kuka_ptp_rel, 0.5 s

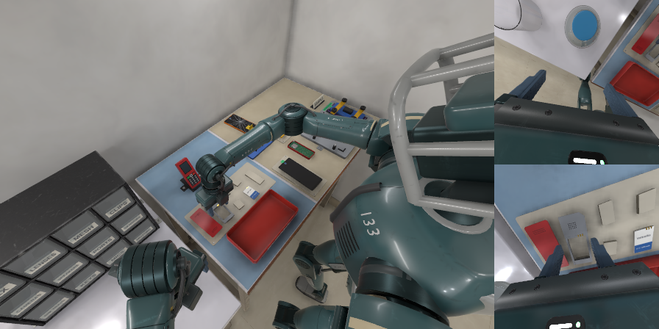R joints 80 9 -88 77 -99 88 -94, 486 16 38, 0 1 -100, -31 -95 -1, 53. L joints 86 65 -66 119 -82 109 -125, 377 283 199, -1 1 -100, 1 -100 -1, 110. Torso joints 417. Base. Camera 233 295 715, 29 -56 -78, -89 -45 0

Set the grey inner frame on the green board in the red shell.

R: PTP_REL {A1 -0.72, A2 0.28, A3 -0.80, A4 -0.08, A5 -0.97, A6 -1.11, A7 -0.70}
